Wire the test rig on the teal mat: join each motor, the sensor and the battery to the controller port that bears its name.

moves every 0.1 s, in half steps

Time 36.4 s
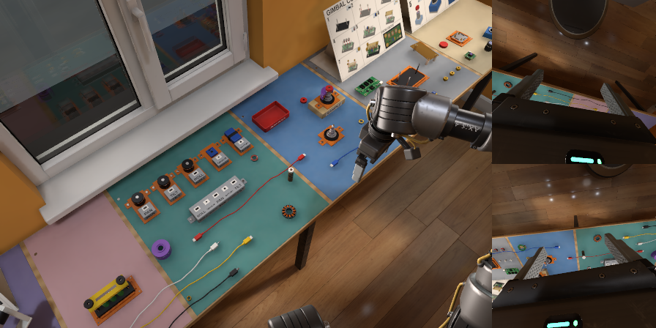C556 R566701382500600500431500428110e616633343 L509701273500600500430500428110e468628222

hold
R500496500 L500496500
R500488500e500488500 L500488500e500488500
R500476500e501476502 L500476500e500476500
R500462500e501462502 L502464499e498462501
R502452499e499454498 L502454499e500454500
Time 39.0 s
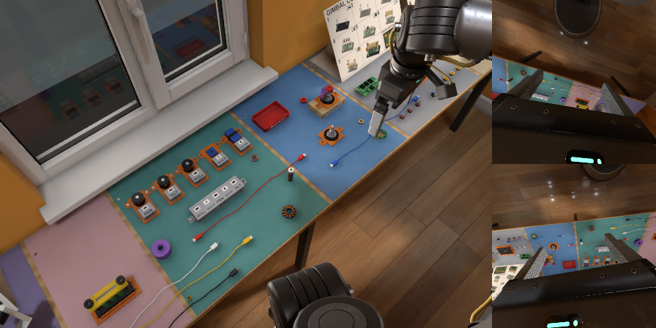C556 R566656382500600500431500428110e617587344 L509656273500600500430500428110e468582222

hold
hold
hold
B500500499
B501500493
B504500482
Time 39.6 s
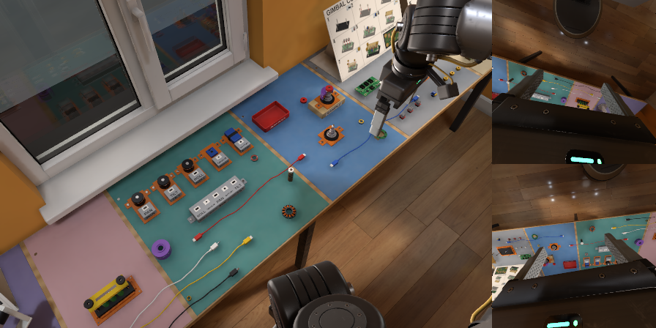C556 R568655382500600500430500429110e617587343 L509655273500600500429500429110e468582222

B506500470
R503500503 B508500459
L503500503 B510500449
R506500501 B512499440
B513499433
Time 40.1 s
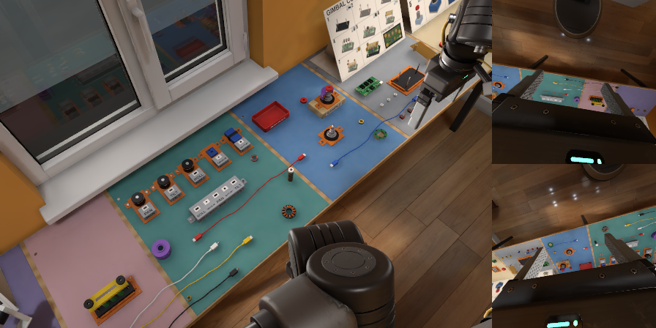C556 R593655384500600500418500442110e632587338 L515655288500600500418500443110e466582242

L501500502 B514499427
B515499423
B515499419
R503500500 B515499419
B516499418
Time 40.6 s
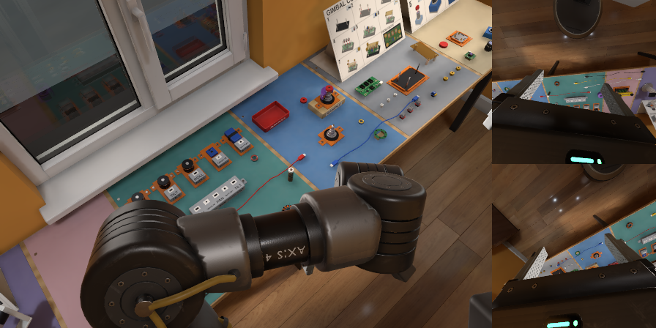C556 R633655377500600500405500468110e658587322 L531656307500600500405500468110e471582277

B515499422
B514499426
B514499430
R497498500 B512499439
B510499447
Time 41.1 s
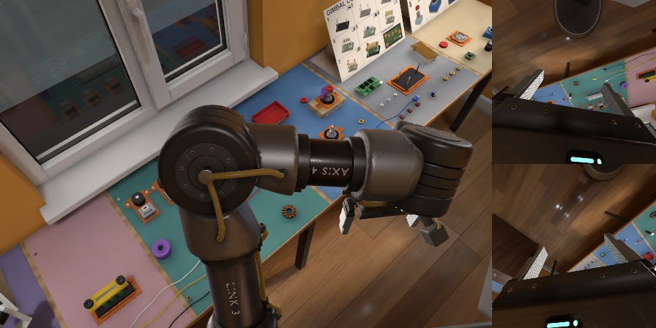C556 R665655362500600500400500493110e676587301 L549656320500600500400500493110e483582307

B508499458
B507499467
R497498500 B504500479
R496500501 L496500498 B502500490
R496500501 B502500502
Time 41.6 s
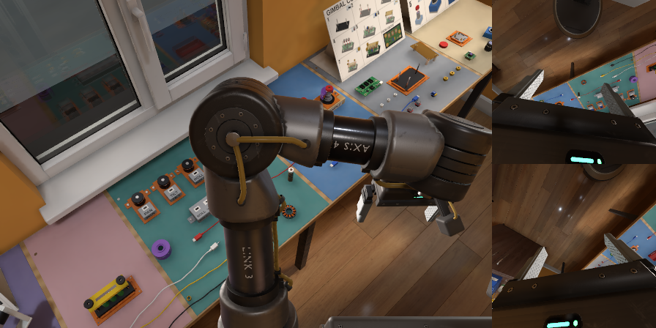C556 R675655355500600500400500501110e681587292 L556656323500600500400500502110e491582318

B506500515
B511500528
R495500507 L497500505 B516500541
B520501552
B524501562
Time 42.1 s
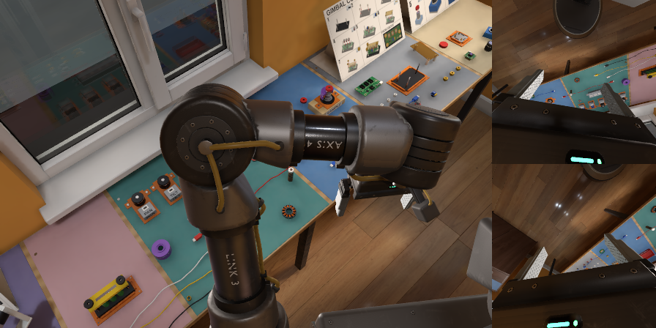C556 R659655377500600500401500488110e675587311 L545655329500600500401500489110e482582316

R495500504 B527501569
R496498501 L496500498 B530502575
B531502581
B532502581
B532502580
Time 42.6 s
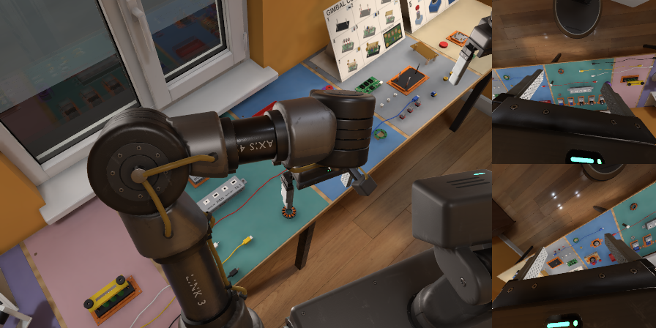C556 R616655414500600500408500462110e650587355 L520656337500600500407500462110e464582307

B531502578
B529502574
B526502567
B522501558
B519501547
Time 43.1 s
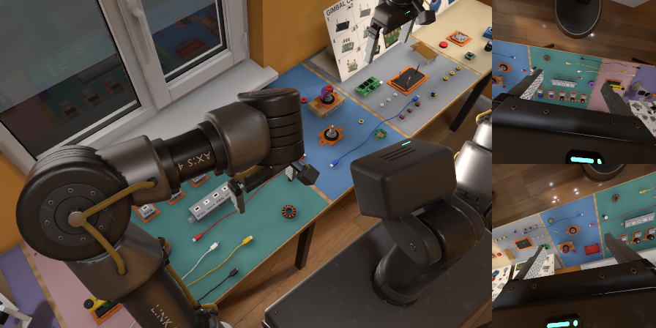C556 R572655436500600500420500441110e618587387 L497656338500600500419500441110e450582295

B515501536
R506500498 B509501523
R506500498 B504500509
R510498497 L506498498
hold
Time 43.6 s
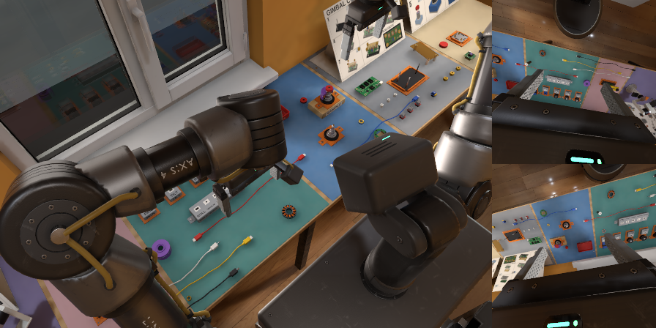C556 R562655439500600500423500436110e607587396 L493655337500600500423500436110e446582291

hold
hold
hold
hold
hold
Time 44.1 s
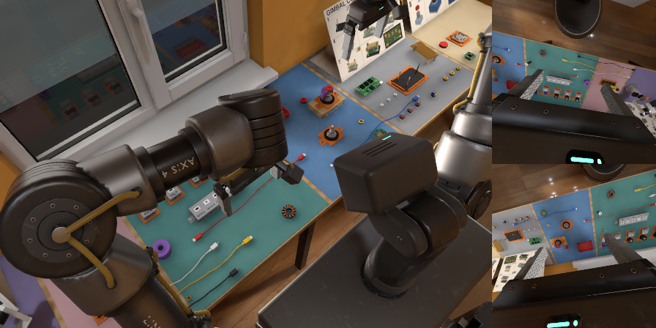C556 R562655440500600500423500436110e608587396 L492655337500600500423500437110e446582291

hold
hold
R500500500500498500500
R503498500500496503500
R508496501501492504500
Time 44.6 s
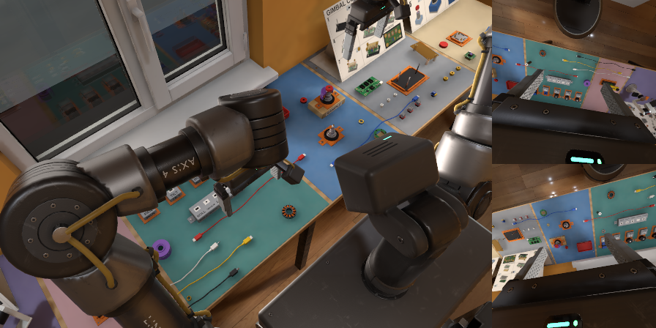C556 R562655440499600500424499435110e608587395 L493655337500600500423500437110e446582291

R514494502501486507500
R518492503502482509500
R521490504502478512500
R524490504503474513500
R524490504505470516500
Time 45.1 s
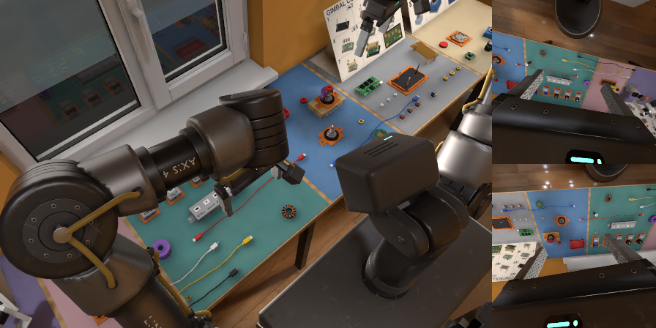C556 R567653441490599501438494422110e616589394 L493655337500600500423500437110e446582291

R527492504507466518500
R528492503508462519500
R531494503509456521500
R528494503513452523500
R527496502517450525500
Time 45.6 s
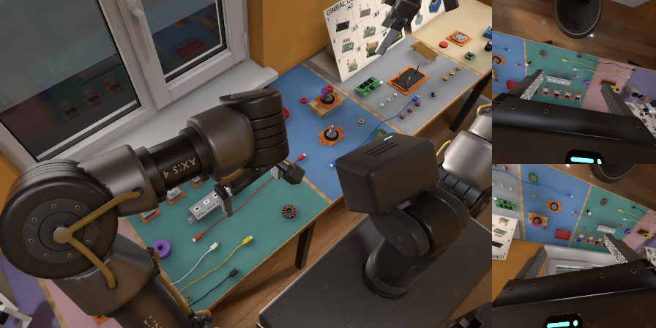C556 R574651441471596502471493404110e632595391 L493655337500600500423500437110e446582291

R524498501521446527500
R520500499523442528500
R516504500528440529500
R510504500532436531500
R503504497538434531500
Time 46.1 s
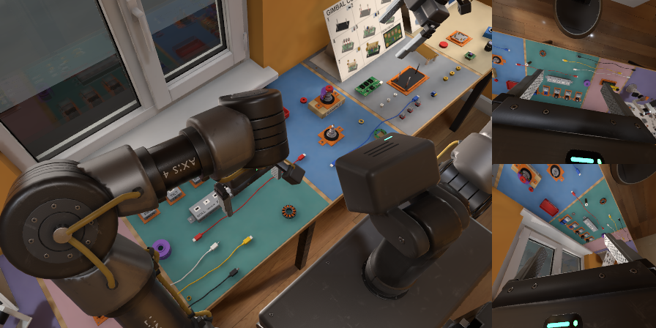C556 R579652442447585502522516404110e649609389 L493655337500600500423500437110e446582291

R495504497542432533500
R485504494549432535500
R477502493554430539500
R468498492560430539500
R460496491565430540500
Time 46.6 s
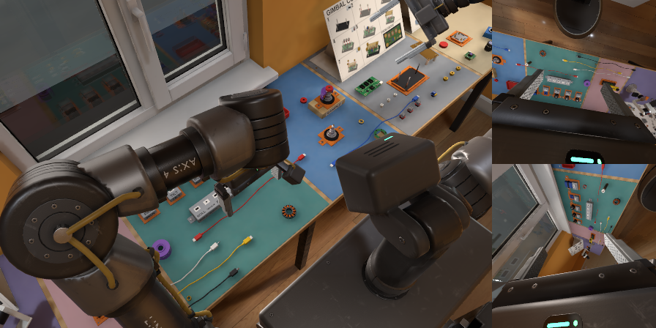C556 R574652440423564496556564448110e660630391 L493655337500600500423500437110e446582291

R452490488569432542500
R442484482573434544500
R435480480576436544500
R429476475582438547500e469584548
R426478475582442547500e457584552
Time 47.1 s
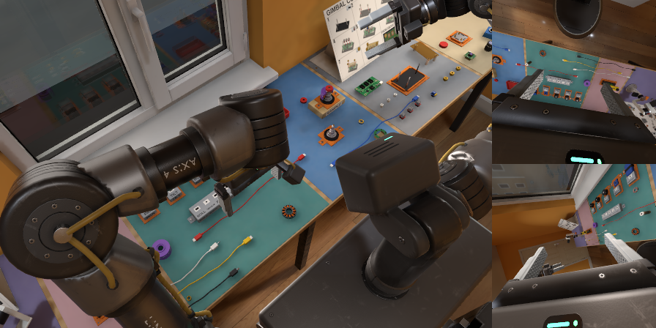C556 R558648435409538481531590530110e658651400 L493655337500600500423500437110e446582291

R420482474582446547500e445578557
R414494479578452543500e440556553
R406518485571458538500e436548551
R401550492561464528500e434538545
R403586501551472518500e439532542
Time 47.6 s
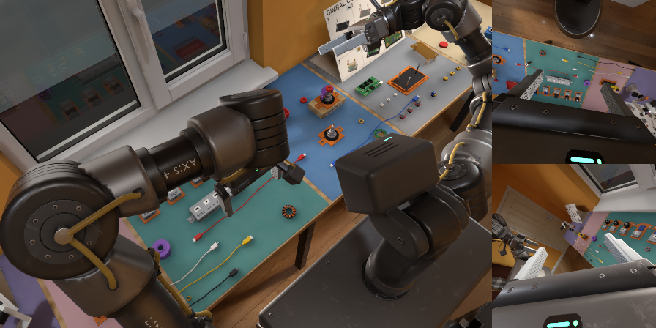C556 R536653431410525465484557580110e643666414 L493655337500600500423500437110e447582291

R413614503539478507500e445526534
R426632503532484498500e453524525
R438638499531484493500e456516522
R447638494529484492500e458514521
R454634488528484490500e461510518
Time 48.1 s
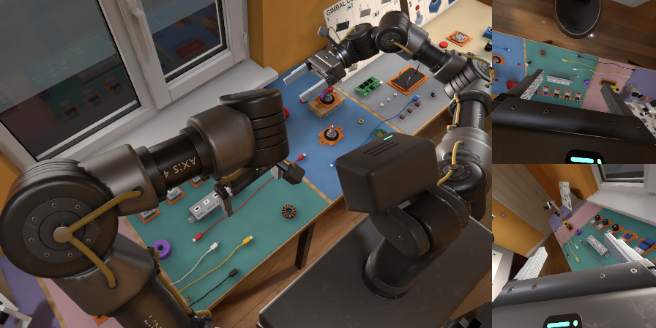C556 R519685431417537459471534590110e630671421 L493655337500600500423500437110e446582291

R462630482528482490500e460514517
R471622480528480490500e461508516
R480618478525480490500e463508514
R488612479525480490500e466508512
R494602477525480490500e469506509
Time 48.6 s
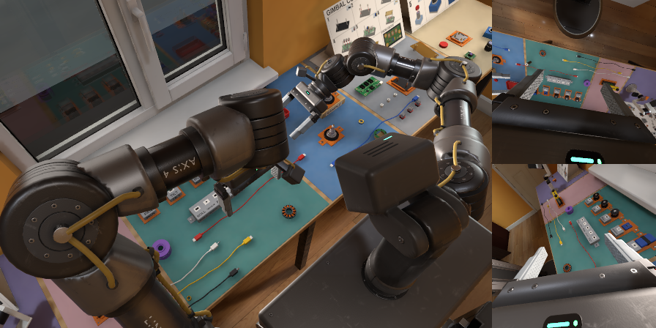C556 R513713426426551456459518589110e620674425 L493655337500600500423500437110e447582291

R499592480524480491500e470500511
R502584480521480491500e472498510
R507578484519480492500e475502507
R509568485518482493500e478498508
R510560487515484493500
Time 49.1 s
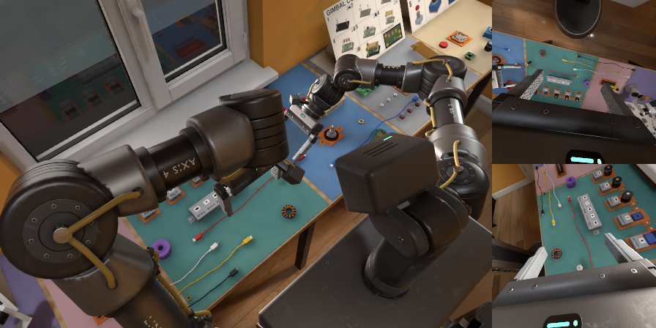C556 R514735421439565454443504582110e614674427 L493655337500600500423500437110e447582291

R511548488513486494500
R511540491511488494500
R509532492509490495500e488500502
R506522495506492498500e490496503
R505514496504496499500e495492504
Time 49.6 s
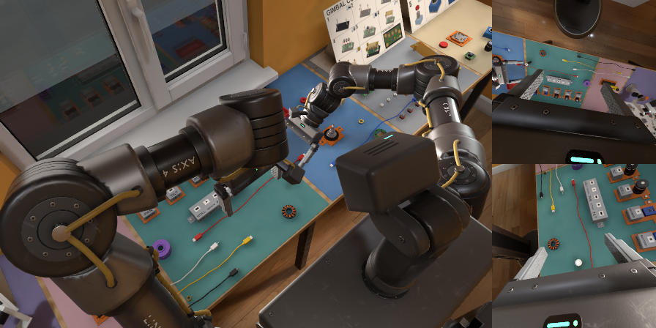C556 R516743419445570454436500577110e610674428 L493655337500600500423500437110e446582291

R502506499e498500501
hold
hold
hold
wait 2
L500500500500498500500
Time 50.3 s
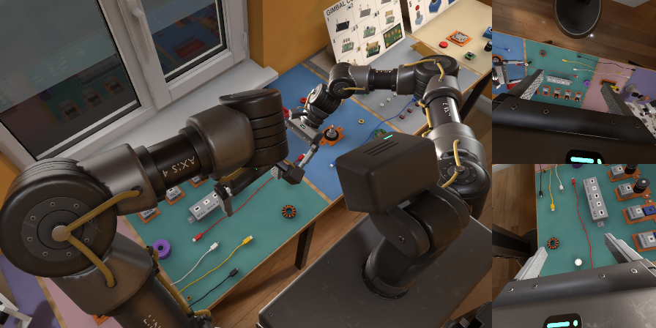C556 R516744419445571455436500577110e610674428 L493655337500600500423500437110e446582291

L500504503500494497500
L499508508502488496500
L497512512501482494500
L497514515501476492500
L498518520501470489500
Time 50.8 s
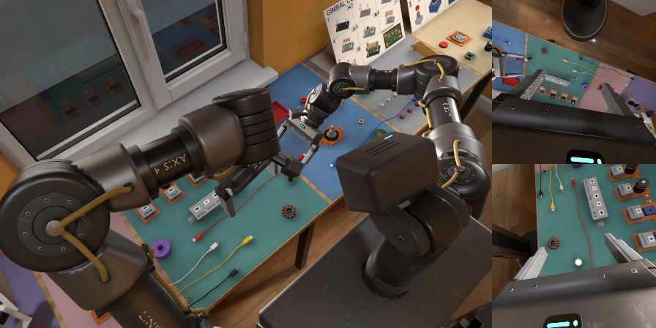C556 R516744419445571455436500577110e610674428 L492658340504600501433504426110e443585293

L499522524500464487500
L497526525499458486500
L498530530499452483500
L498534532498446481500
L498538532497440480500
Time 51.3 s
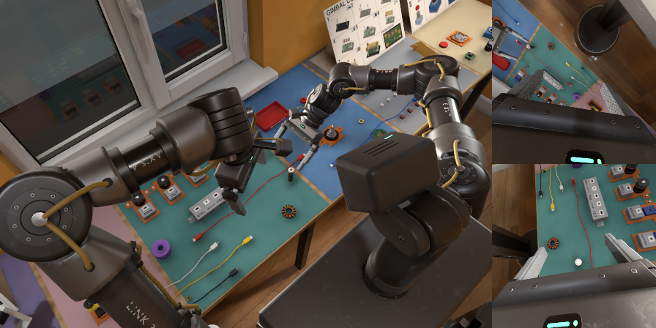C556 R516744419445571455436500577110e610674428 L492665347517598504468510406110e435594299

R500500500 L498542535492434478500
L499546537490430475500e455564518
L497548538486426473500e455568518
L497552538482422471500e454574516
L497554538481418469500
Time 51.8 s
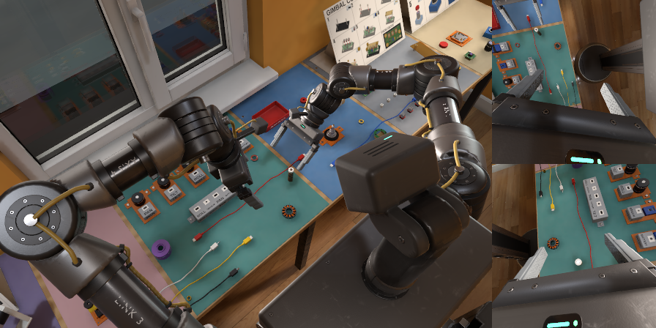C556 R516744419445571455436500577110e610674428 L492677357535593510532498405110e424610304

L497560538477416468500
L496560537472414466500
L496564534467412465500
L495568532464410465500
L495570529460410463500
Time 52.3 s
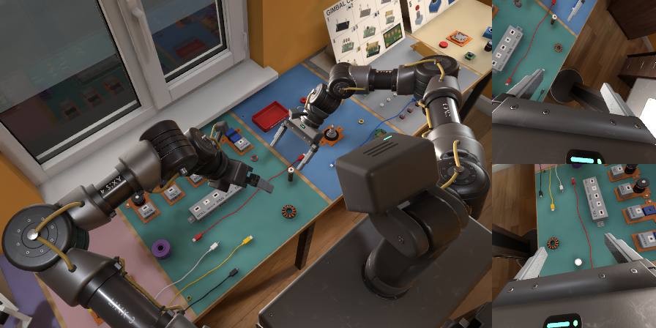C556 R516744419445571455436500577110e610674428 L491693366551584519581461456110e413633306

L494574528457408463500e471594493
L492574525454410462500
L492576519454412462500
L491578515452414462500
L490578510452416462500
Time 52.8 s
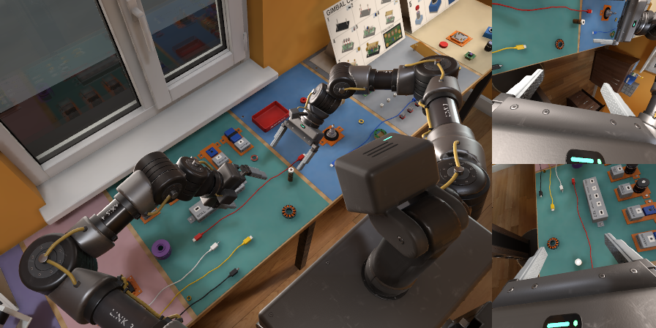C556 R516744419445571455436500577110e610675428 L489712371559575529564434539110e407657304

L489580506450418463500
L490578503451422465500e492582471
L490576500454426465500e496572473
L491574495455430467500
L492572491457434468500
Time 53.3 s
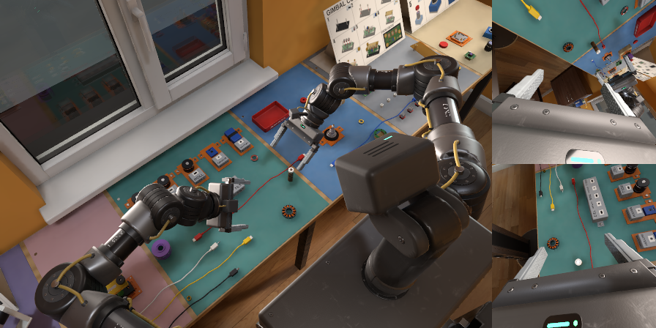C556 R516744419445571455436500577110e610674428 L487730371560571538508448585110e406678297

L491566489459438471500
L493562488463444473500
L494556487467450475500
L494550487470454478500
L494544487472460481500
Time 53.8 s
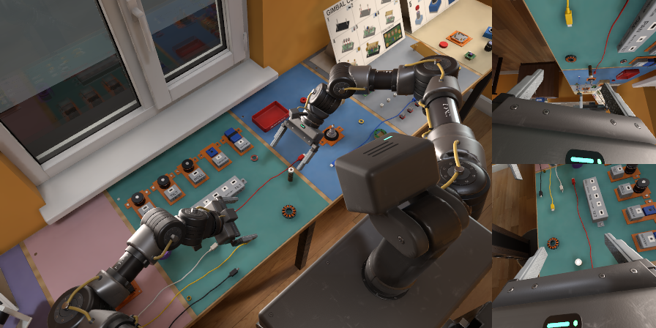C556 R516744419445571455436500577110e610674428 L485746368556570544453483587110e407692290

L497538487476466483500
L498532488482474487500e503520485
L498524491487480490500e501512489
L498516494491486495500
L499510496495492497500
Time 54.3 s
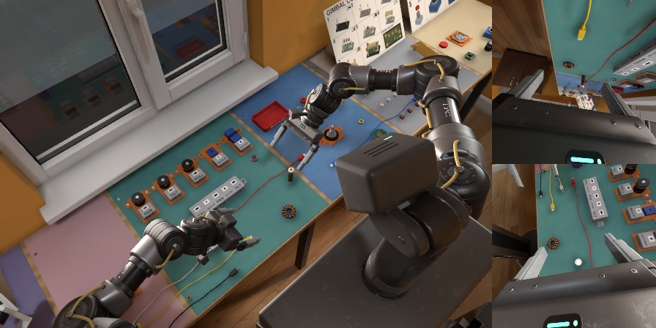C556 R516744419445571455436500577110e610674428 L484752366554571545437500577110e407697286

hold
hold
hold
L500510500500500500460
L500524500500500500460
L500544497500500500460
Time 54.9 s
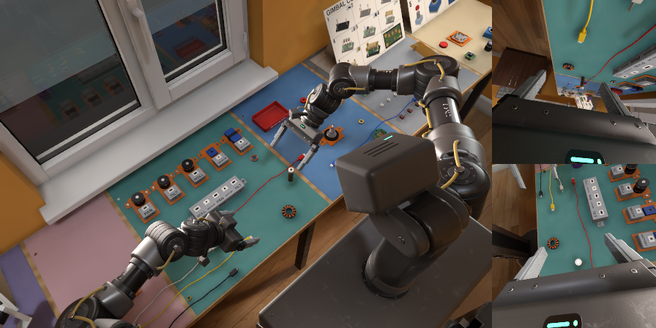C556 R516744419445571455436500577110e610674428 L484755366555571545436500577095e408699286

L499554498500500500460
L499548498501500502460
L500536500501500502464
L500518500
L502508499
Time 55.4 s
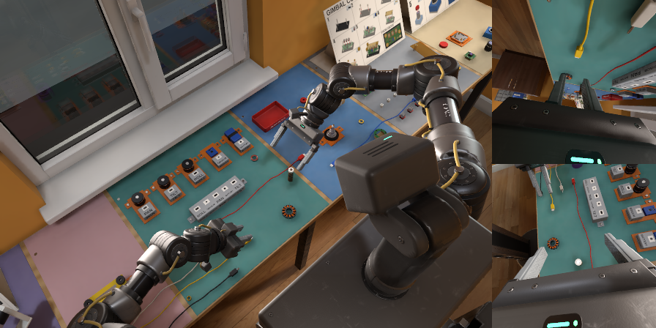C556 R516744419445571455436500577110e610674428 L484765366554571545436500577030e411705284

L500502500500500500500
L500500500
hold
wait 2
L500510500
L500524500
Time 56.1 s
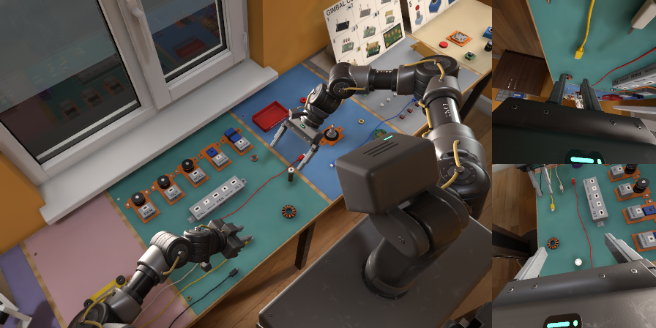C556 R516744419445571455436500577110e610674428 L484765366554571545436500577030e411705284

L500544500
L501554502
L502556499499502498500
L500546500
L499532498500500500500
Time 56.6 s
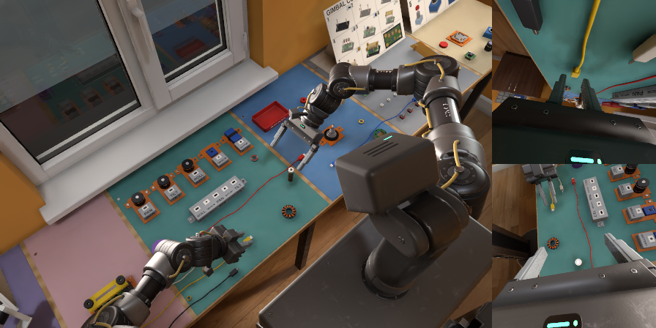C556 R516744419445571455436500577110e610674428 L484777366555571544437501578030e415711283

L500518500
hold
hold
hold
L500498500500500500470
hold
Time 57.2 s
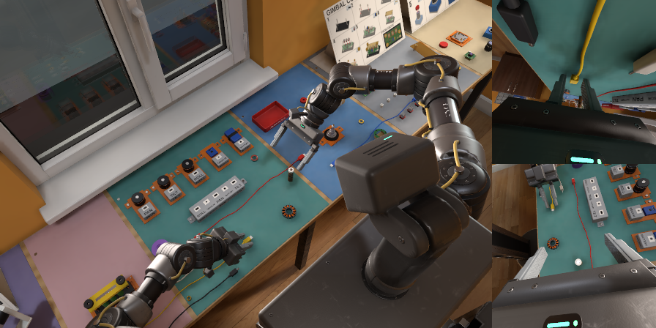C556 R516744419445571455436500577110e610674428 L484780366555571545437500578030e415712283

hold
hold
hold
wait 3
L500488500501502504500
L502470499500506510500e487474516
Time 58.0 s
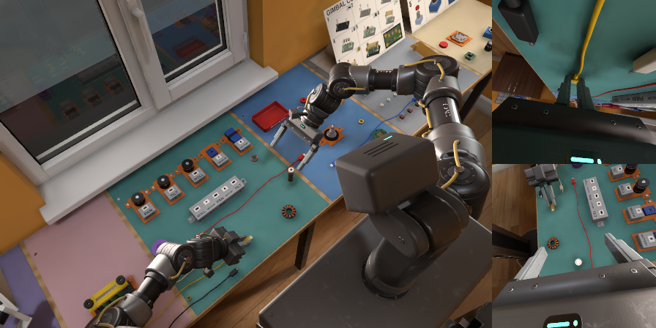C556 R516744419445571455436500577110e610674428 L484779366555571544437500578013e415712283

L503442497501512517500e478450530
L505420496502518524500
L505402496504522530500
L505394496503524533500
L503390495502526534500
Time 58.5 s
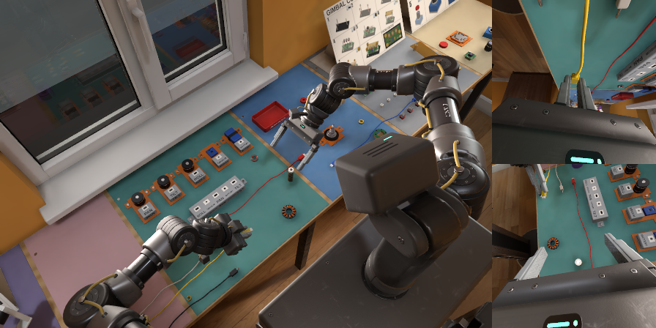C556 R516744419445571455436500577110e610675428 L485759365545580539451486586013e410696294

L503388497502526534500
L503386497503526536500e511366581
L505386496503524536500e524364578
L505384496502524537500e533354573
L503386497500524536500e543338560
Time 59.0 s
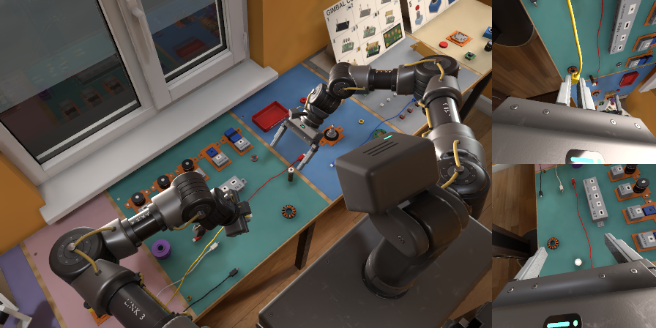C556 R516744419445570455436500577110e610674428 L486731364527590534476472593013e414665312

L503386497502524534500e552316543
L502386496502526534500e560316524
L503384497502526534500e567324507
L503384497502524534500e572340494
L503390497502520532500e566366483
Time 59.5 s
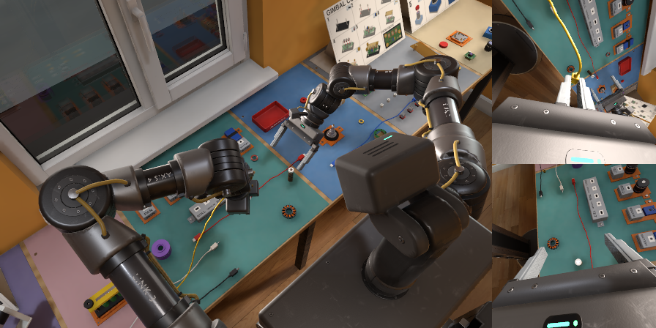C556 R516744419445570455436500577110e610674428 L486703364506594533506467594013e428622317

L502400499502516524500e559386471
L500410500501510514500e544404459
L500418500501506507500e530424458
L505426503
R499500498500500500460 L512428511
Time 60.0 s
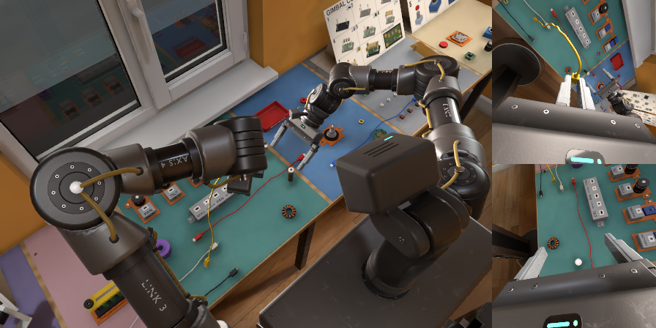C556 R516744419445570455436500577110e610674428 L487681364497594534518467593013e438600309

R496502495500500500460 L520430525
R494504489500500500460 L529432536
R488506482500500500460 L533432541
R482510471500500500460 L531432542
R472514459500500500467 L531440542
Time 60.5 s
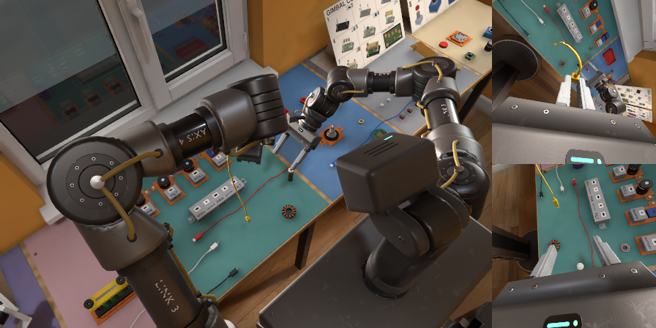C556 R514745416445571455436500577063e609676428 L494663372497594533517468593013e449592308

R464516449 L527454540e557472501
R458518441 L522472537e552472497
R457520437 L512486531e538482500
R457520437500500500500 L505496522
R461520444 L495500517
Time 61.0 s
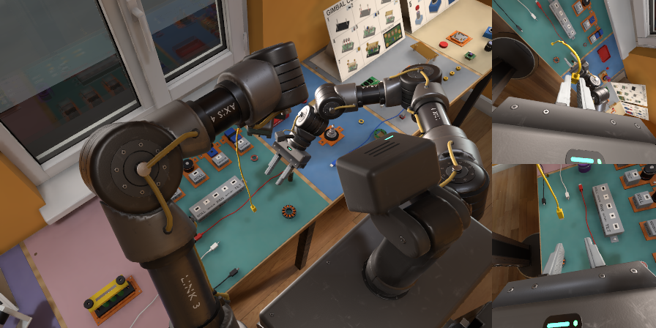C556 R504750401446571455436500577040e602682428 L498657380497594533517468593013e459587309

R467516455 L493500513
R474512462 L492500509
R484508474 L495498507
R489504483
L498500501
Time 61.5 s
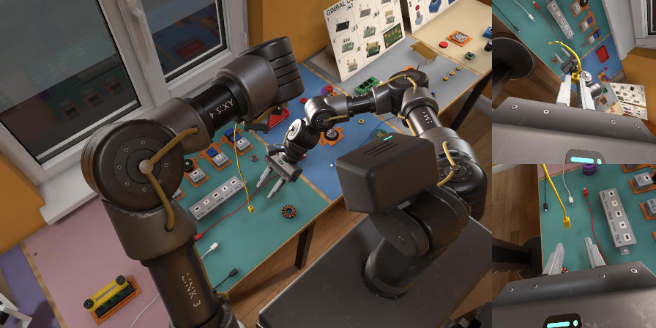C556 R498753393446571455436500577040e596686427 L497657383497594534517467593013e460588310

hold
hold
hold
hold
hold
